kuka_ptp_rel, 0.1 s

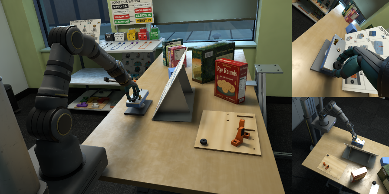R joints 3 29 -4 102 -25 15 35, 571 -61 94, -2 0 -100, 95 -32 -2, 30, tips 13 18 104, 20 61 105, 5 61 105. Torso joints 470. Base. Camera -431 -480 586, 86 30 -41, 29 -95 -9

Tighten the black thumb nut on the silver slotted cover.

PTP_REL {A1 -1.64, A2 0.07, A3 -1.97, A4 0.22, A5 -0.35, A6 0.06, A7 1.10}
